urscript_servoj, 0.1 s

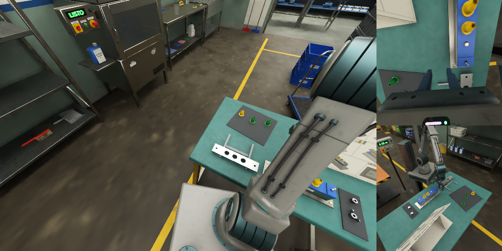R joints 14 20 -26 117 12 45 62, 405 -252 134, 0 0 -100, -94 34 0, 36. Torso joints 563. Base. Camera -2 163 688, 62 11 -78, 17 -98 0
servoj([0.2469, 0.3525, -0.4522, 2.0460, 0.2127, 0.7913, 1.0874])
rq_move(171)
set_torso([0.563])
set_base([0.000, 0.000, 0.0000])

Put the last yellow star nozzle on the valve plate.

servoj([0.1722, 0.4072, -0.4233, 1.9646, 0.2340, 0.8130, 1.1868])
rq_move(164)
set_base([0.000, 0.000, -0.0004])
